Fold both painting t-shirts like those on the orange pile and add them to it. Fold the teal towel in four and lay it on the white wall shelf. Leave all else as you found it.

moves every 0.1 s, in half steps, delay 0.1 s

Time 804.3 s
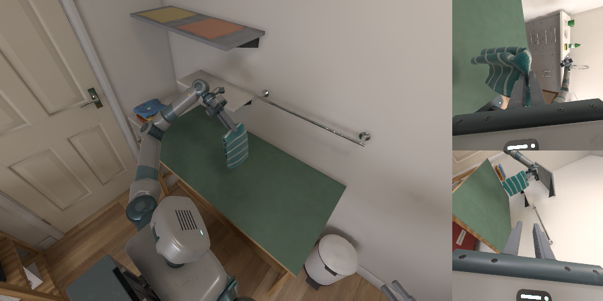C547 R632680281460497592547414518026e587688173 L517660430563555445541416464010e411673441

hold
hold
R496496501
hold
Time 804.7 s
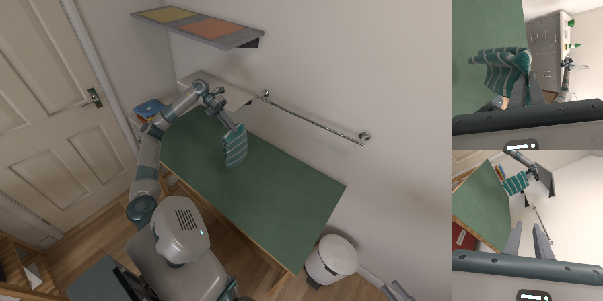C547 R632681280460497592547414518026e587688173 L517660430563555445541416464010e411673441

hold
hold
hold
hold
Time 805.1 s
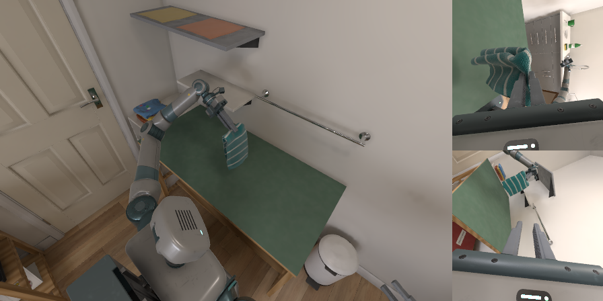C547 R631680281460497592547414518026e587688173 L517660430563555445541416464010e411673441

hold
hold
hold
hold
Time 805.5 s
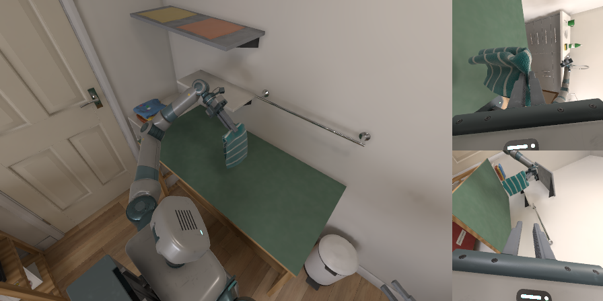C547 R631680281460497592547414518026e587688173 L517660430563555445541416464010e411673441

hold
hold
hold
hold
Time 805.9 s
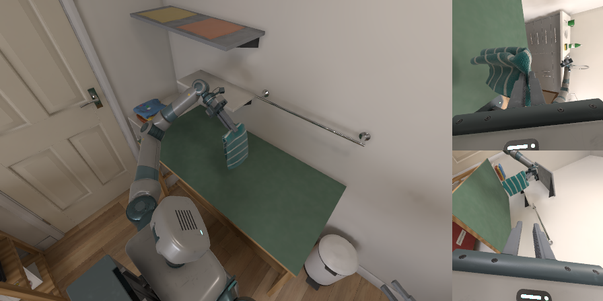C547 R631680281460497592547414518026e587688173 L517660430563555445541416464010e411673441

hold
hold
hold
hold
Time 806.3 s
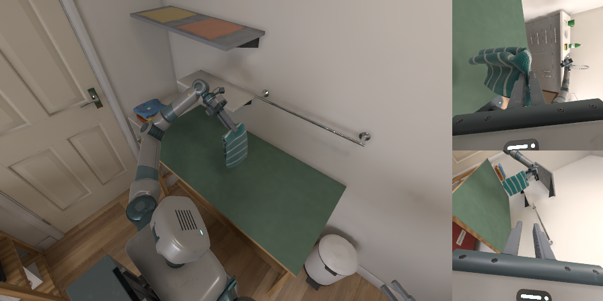C547 R631680281460497592547414518026e587688173 L517660430563555445541416464010e411673441

hold
hold
hold
hold
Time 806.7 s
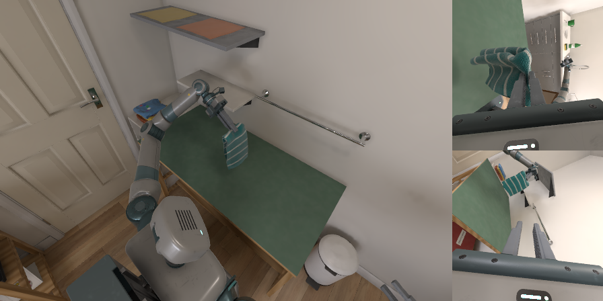C547 R631680281460497592547414518026e587688173 L517660430563555445541416464010e411673441

hold
hold
hold
hold
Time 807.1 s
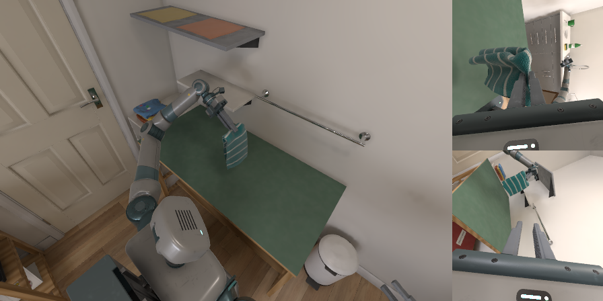C547 R631680281460497592547414518026e587688173 L517660430563555445541416464010e411673441

hold
hold
hold
hold
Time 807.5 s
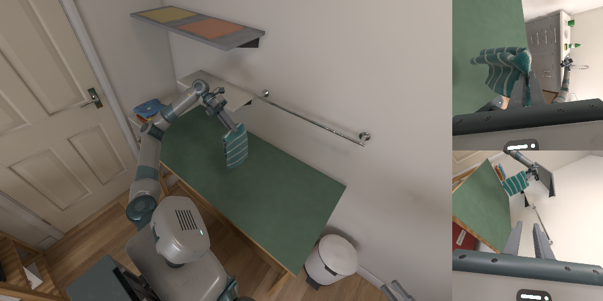C547 R631680281460497592547414518026e587688173 L517660430563555445541416464010e411673441

hold
hold
hold
hold
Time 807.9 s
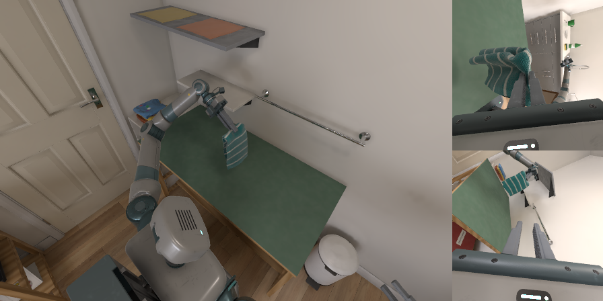C547 R631680281460497592547414518026e587688173 L517660430563555445541416464010e411673441

hold
hold
hold
hold
L499498499
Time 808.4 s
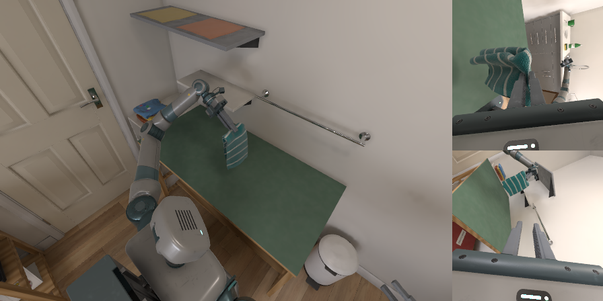C547 R631680281460497592547414518026e587688173 L517660430563555445541416464010e411673441

B500501500
L500498497 B500502499
L499498496 B500503499
L499498496 B500503499
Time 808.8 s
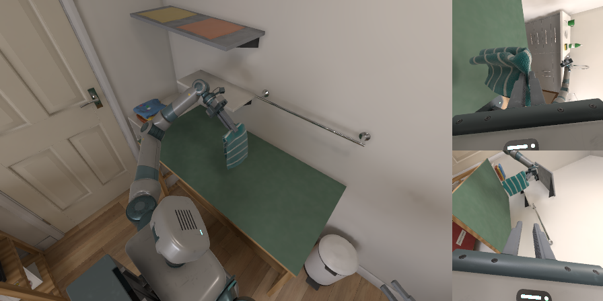C547 R631680281460497592547414517026e586688173 L517660430563555445541416464010e411673442

L499498496 B500503500
L502498496 B500503499
L503498494499498499500 B500504499
L505498493 B500504499
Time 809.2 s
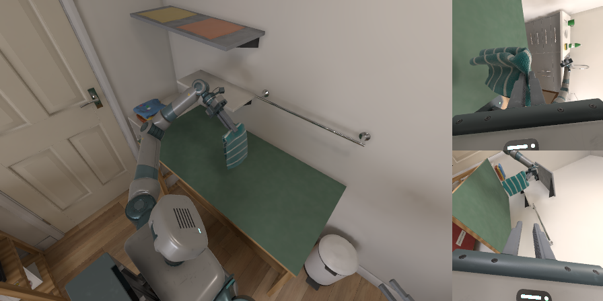C547 R630680281460497592547414517026e584688174 L517660430563555445541416464010e411673443

L502498493 B500505499
L502498493 B500505498
L503498492 B500506498
L505498490 B500506499
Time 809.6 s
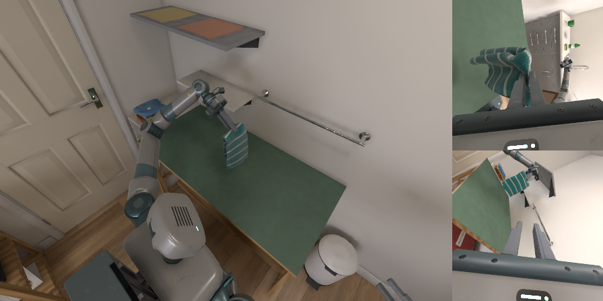C547 R628680282461497592547414517026e582688175 L517660430563555445541416464010e410673444

L505498490 B500507499
L505498490 B500507498
L506498489499498499500 B500508498
L508498488 B500508498
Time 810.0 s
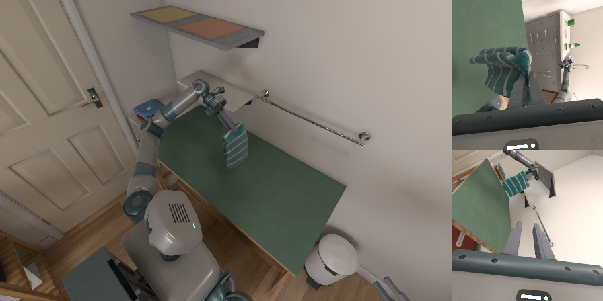C547 R626680283461497592548414517026e580688176 L517660430563555444541416464010e409673447

L506498489 B500508498
L506498489 B500508497
L509498486 B500509497
L509498486500498497500 B500510497
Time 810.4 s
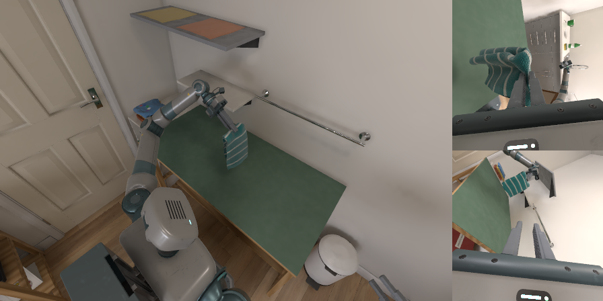C547 R623680284462497592548414517026e576688178 L518660430563554444541416464010e408673450

R497498500 L509498486 B499510498
L508498488 B499510498
L511496485 B500511497
L512496484500498500500 B500512496
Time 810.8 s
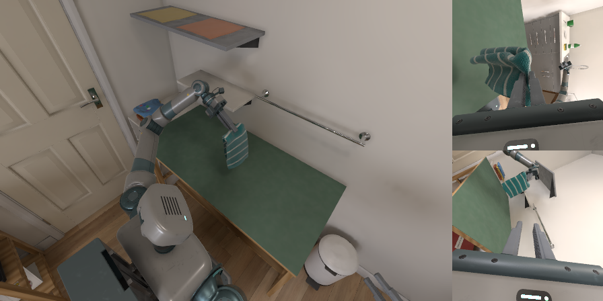C547 R620680286463497593548414516026e572688180 L517660430563554445540416464010e407673453

L514498485 B500512497
L509498483 B500511497
L511498482 B500512497
L514498482499498499500 B500513496
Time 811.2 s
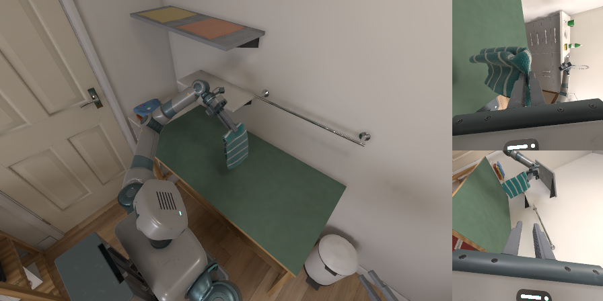C547 R616680288464497593548414516026e567688182 L517660430563555445541416464010e407673457

L514498482 B500513497
L512498484 B500513497
L512498481499498499500 B500513497
L514498479 B500514496
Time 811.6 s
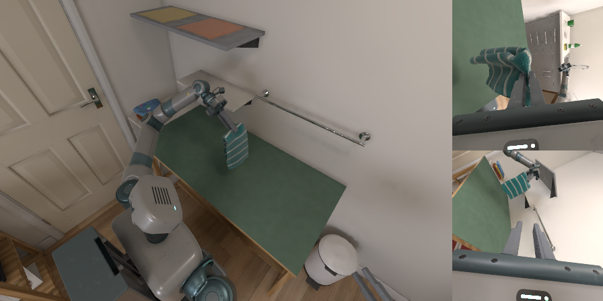C547 R612680290464497593548414515026e562688185 L518660430563554444541416464010e406673461

L514498479 B500514496
L515498481e510488499 B500515496
L515496481499498499500e510488499 B500515496
L515496481e511494501 B500515496
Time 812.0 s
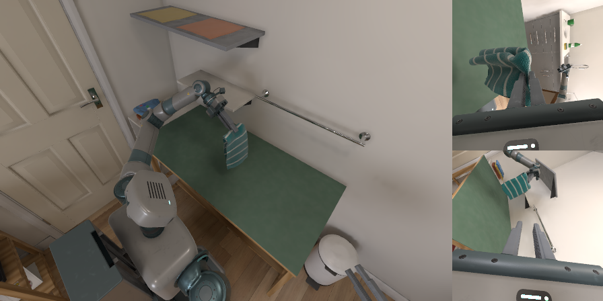C547 R607681292466497594548414515026e556688188 L518661430562554444541416464010e405671466

Re501498501 L514496479500496497500 B500515496
L515498478 B500515496
L515500478 B500516496
L518498478500498500500 B499516495
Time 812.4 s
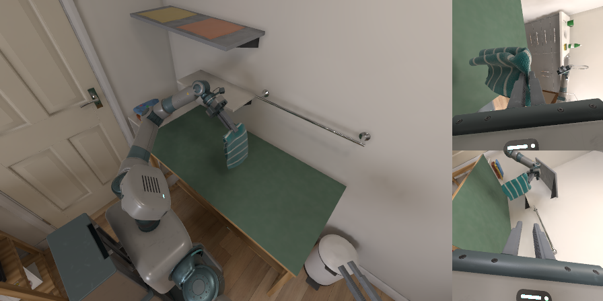C547 R602681295467497594549414514026e550688191 L518660430563554445540416464010e404671471

L518498478 B499516495
L517496477499498499500 B500516496
L517496477499498499500 B500517496
L518498478 B500517495
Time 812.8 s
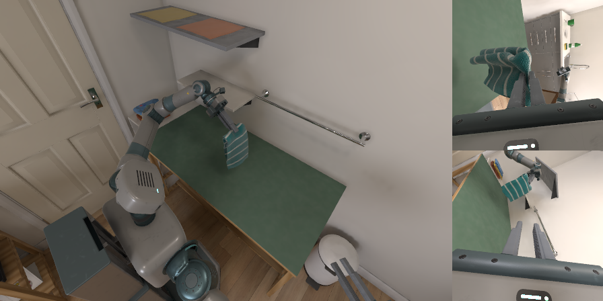C547 R597680297468497595549414513026e543688194 L518660430563555445541416464010e405670476

L517498477499498499500 B500517495
L517498477 B500517496
L518498475499498499500 B500517496
L518498478499498499500 B500518495
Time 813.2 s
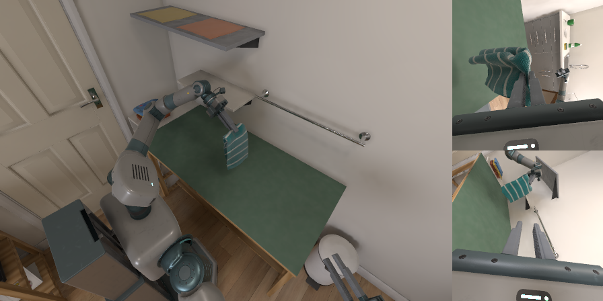C547 R592680300469497595549414513026e537688198 L518660430563554444541416464010e405669481

L518498475499496499500e519488497 B500518495
L518498475 B500518495
L518496475 B500518495
L518498475501498499500 B500518495
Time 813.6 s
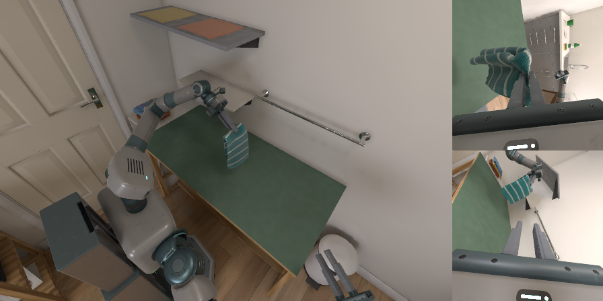C547 R586680303471497596549414512026e530688202 L518660430563554444541416464010e405668486

L520498477 B499518495
L518498475499498499500 B499518496
L520496474499498499500 B500518495
L518496475499496499500 B500518495
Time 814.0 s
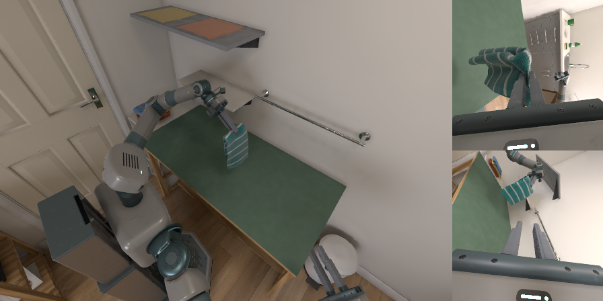C547 R581680307472497596549414511026e523688206 L518660430563554444541416464010e406666491

L521498476 B500518495
L518498475 B500518495
L518498475499498499500 B500518495
L520498474 B500519495
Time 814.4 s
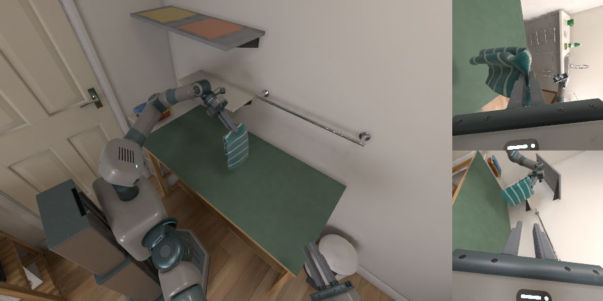C547 R575680310473497596549414511026e515688210 L518660429562555444541416464010e408665496

L520498474499496499500 B500519495
L518496475 B500518495
L518498475 B500518496
L520498474e523484490 B500518496
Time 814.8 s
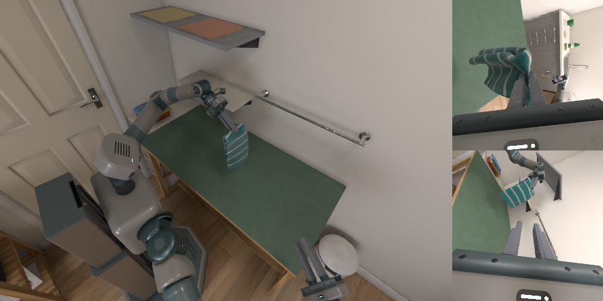C547 R570680314475497597549414510026e509688215 L518660429563554444541416464010e409664501

L520498477500498500500e523484490 B500518495
L520496477 B500518495
L518496475500496497500 B500518495
L520498477 B499518495
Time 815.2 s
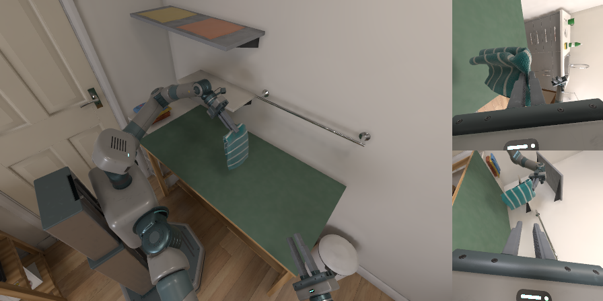C547 R564680317476497597550414509026e502688219 L519660429562555444541416463010e410661505

L518498475 B499518495
L517496474499498499500 B500518495
L517496477 B500517495
L520498477 B500517496
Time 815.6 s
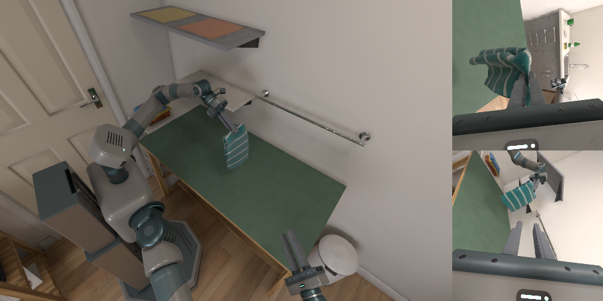C547 R559680320478497597550414508026e495688223 L518660429563554444540416464010e411660509

L520498477500498500500 B500517496
L517496477499496499500 B500517495
L517496477 B500517495
L517498477 B500517496
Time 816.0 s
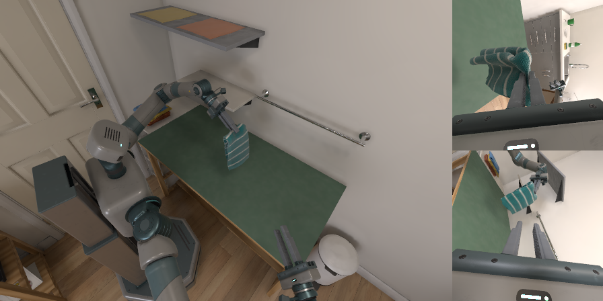C547 R554680324479497598550414508026e489688227 L519660429562554444541416464010e413658512

L517498480500498500500 B500517496
L517498480 B500516495
L517496477500498497500 B500516495
L517496477500498497500 B500516496
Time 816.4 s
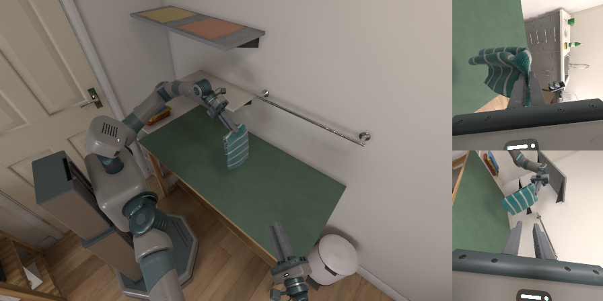C547 R549680327480497598550414507026e483688232 L519660429562555444541416463010e415657514

L515498478 B500516496
L515498481499498499500 B500515496
L515498481499496499500 B499515496
L517496480 B499515496
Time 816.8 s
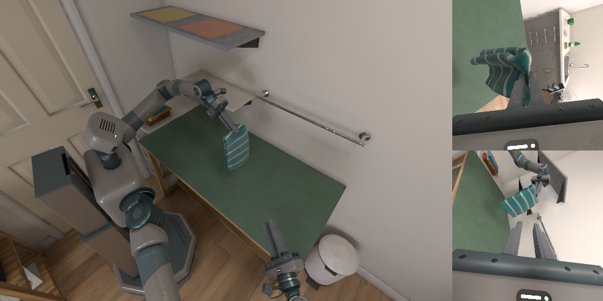C547 R545680331481497598550414507026e477688236 L519661429562554444540416463010e416656517

L514496479e518486484 B500514496
L514496482e518488484 B500514496
L515498481499498499500e518488484 B500514497
L512498481e521494484 B500514496
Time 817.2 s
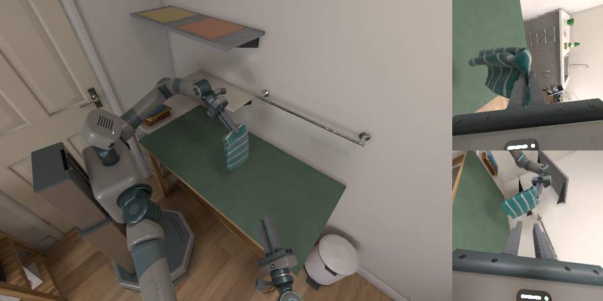C547 R541681333483497598550414506026e472688240 L519661428562555444540416463010e417654519

L512496484e521496484 B500513496
L512498484500498500500e521498484 B500513496
L514498482 B500513497
L512498484 B500512497
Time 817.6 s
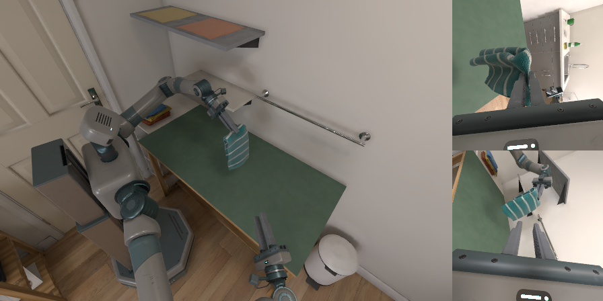C547 R537681336484497599550414505026e467688243 L519660428562555444541416463010e418652520

L511498485499498499500 B500512497
L511496485 B500512497
L511496485 B500511497
L509496486499498499500 B500510497
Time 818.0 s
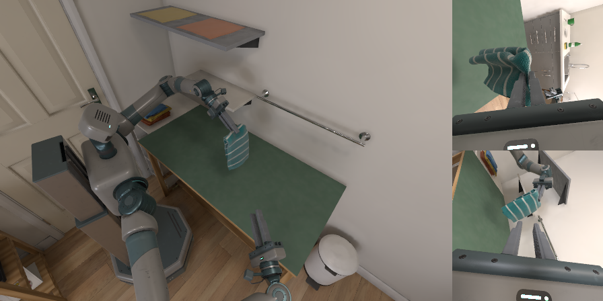C547 R534680339484497599550414505026e463688246 L519660428562555444541416463010e419652522

L511498485 B500510497
L511498485 B500511497
L509498486 B500510498
R496496501 L506498489499498499500 B500509498
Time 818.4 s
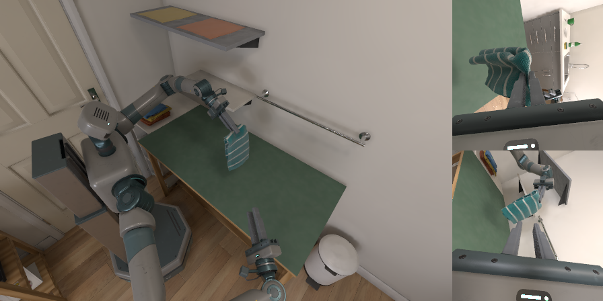C547 R531680341485497599550414505026e460688249 L519660428562555444541416463010e420651523

L506498489 B500509498
L508496488 B500509497
L506496489 B500508498
L508496490 B499507498
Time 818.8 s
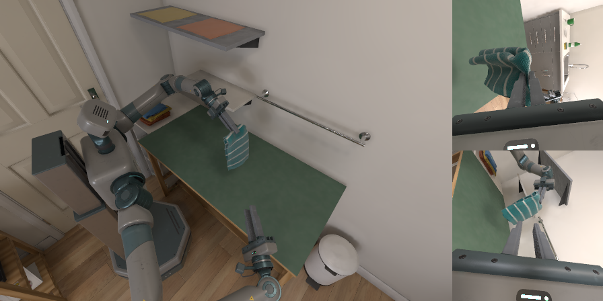C547 R529680343486497599550414504026e457688252 L519660428562554444541416464010e420651524

L506498489 B499507498
L505496490500498497500 B500507498
L503496492 B500506498
L504498496 B500506499
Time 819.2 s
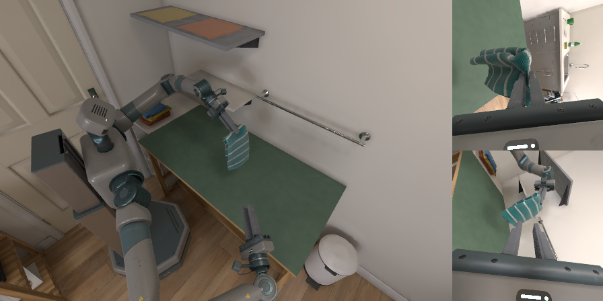C547 R527680344487497599550414504026e454688253 L519660428563554444540416464010e421650524

L505498493 B500505499
L502496493 B500505499
L502496493 B500505498
L502496493 B500504499
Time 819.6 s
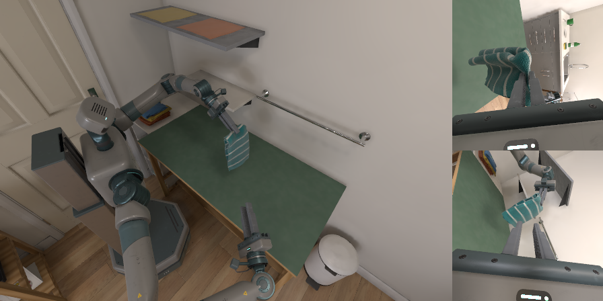C547 R525680346487497599550414504026e452688255 L519661428562554444540416463010e421650525

B500503499
L502498496 B500503499
L502498496 B500503499
L500498497500498500500 B500502500
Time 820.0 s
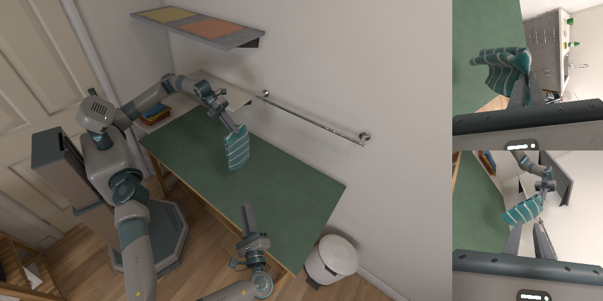C547 R524680346487497599550414504026e451688256 L519660427562554444540416463010e421650525

B500502500
hold
hold
hold
